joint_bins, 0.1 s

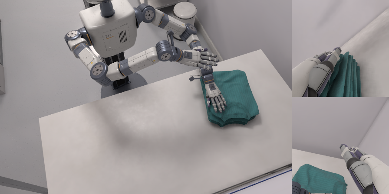R joints 100 -5 -69 67 86 -56 23, 545 263 383, -2 39 -92, 55 77 31, 30, tips 55 104 74, 27 144 97, 5 154 102, -18 145 97, -40 123 85. L joints 25 50 -26 89 47 -29 7, 672 360 26, 46 -8 -89, -87 19 -46, 27, tips 56 -104 75, 27 -140 101, 4 -151 104, -18 -145 98, -40 -123 85. Torso joints 638. Base. Camera 1057 -245 1333, -43 18 -89, 46 89 -4

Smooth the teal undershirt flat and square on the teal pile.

128 128 128 128 128 128 128 77 128 128 128 128 128 128 128 128 128 128 128 128 128 128 128 130 129 129 130 129 125 129 76 128 128 128 129 126 126 128 128 128 128 128 128 128 128 128 128 128 128 128
